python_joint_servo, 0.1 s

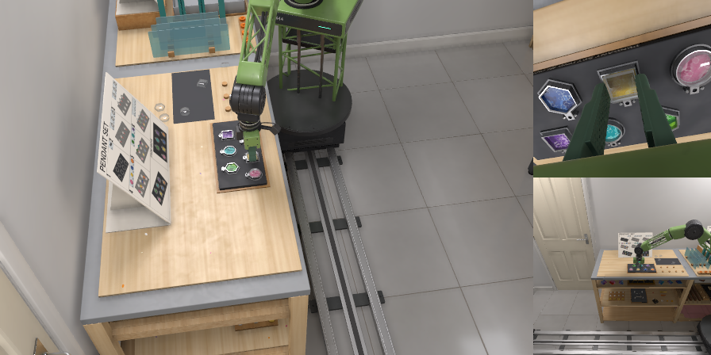R joints -9 53 73 0 54 70, 1021 160 31, 0 0 -100, 87 49 0, 30. Torso joints 604. Base. Camera 2161 704 1359, -61 -26 -75, -37 93 -3
arm.servo_j([-0.165, 0.920, 1.282, -0.003, 0.941, 1.227])
arm.gripper.move(0.030)
torso.move(0.604)
base.move(0.000, 0.000, 0.000)

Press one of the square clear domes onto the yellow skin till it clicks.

arm.servo_j([-0.165, 0.936, 1.285, -0.003, 0.927, 1.227])
arm.gripper.move(0.023)
torso.move(0.602)
